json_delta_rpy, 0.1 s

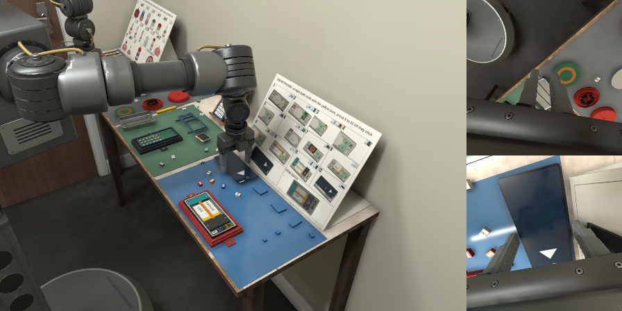R 571 -245 21, 0 0 -100, 98 -21 0, 81. L 399 330 152, 0 0 -100, 91 42 0, 18. Base. Camera -125 -968 797, 55 58 -60, 73 -69 0

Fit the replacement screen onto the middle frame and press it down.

{"right": {"grip": 0.71}}
